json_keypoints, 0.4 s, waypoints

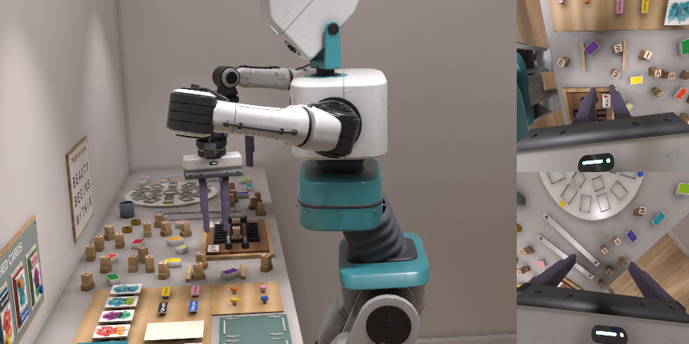R 360 -381 944, 0 0 -100, -74 -67 0, 128. L 324 107 912, 0 -1 -100, 96 27 0, 31. Base. Camera 24 1796 1422, 11 -97 -22, -99 -11 -4
{"right": {"points": [360.3, -380.6, 1063.7, 415.4, -331.0, 943.8, 305.5, -430.1, 943.7]}, "left": {"points": [324.4, 107.8, 1032.0, 349.1, 113.8, 911.9, 299.6, 99.7, 912.1]}, "base": [0.0, 0.0, 0.000]}

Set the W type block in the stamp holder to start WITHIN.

{"right": {"points": [360.1, -380.4, 1063.7, 415.2, -331.0, 943.7, 305.3, -430.2, 943.7]}, "left": {"points": [351.0, 208.7, 1002.0, 374.6, 218.8, 882.0, 327.1, 198.8, 882.0]}}
